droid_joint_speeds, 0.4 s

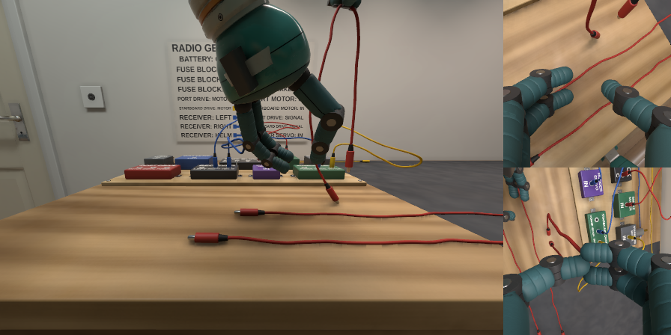R joints 140 75 -71 115 106 -90 79, 464 -128 287, 40 13 -91, 92 -11 39, 0, tips 0 -6 129, 12 3 130, -12 4 130. L joints 118 51 -76 132 -112 64 -8, 403 -60 93, 33 -48 -81, -58 -78 22, 26, tips 0 22 146, 12 -21 147, -12 -21 146. Torso joints 396. Base. Head 0 13. Camera 191 0 124, 98 0 -22, 0 -100 0

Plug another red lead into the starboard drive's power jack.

[0.00, 0.00, 0.00, 0.00, 0.00, 0.00, 0.00, 1.00, 0.000, 0.000, 0.000, 0.000, 0.000, 0.000, 0.000, 0.000, 0.000, 0.00, 0.00, 0.00, 0.00, 0.00, 0.00, 0.00, 0.80, 0.000, 0.000, 0.000, 0.000, 0.000, 0.000, 0.000, 0.000, 0.000, 0.000, 0.000, 0.000, 0.000, 0.00, 0.00]
